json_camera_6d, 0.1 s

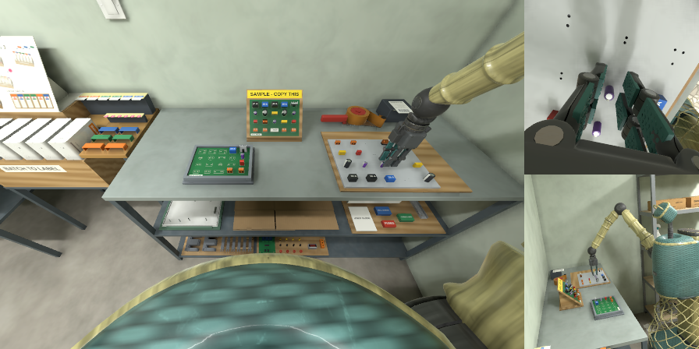R 493 -58 705, 1 65 76, 0 76 -65, 24. Base. Camera 554, 0 -65 -76
{"arm": {"position": [0.493, -0.058, 0.705], "rotation": [1.000, -0.006, -0.007, 0.000, 0.756, -0.654], "gripper": 0.024}, "base": [0.000, 0.000, 0.000]}

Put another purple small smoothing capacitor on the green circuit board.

{"arm": {"position": [0.493, -0.052, 0.711], "rotation": [1.000, -0.006, -0.008, 0.000, 0.758, -0.653], "gripper": 0.024}, "base": [0.000, 0.000, 0.000]}
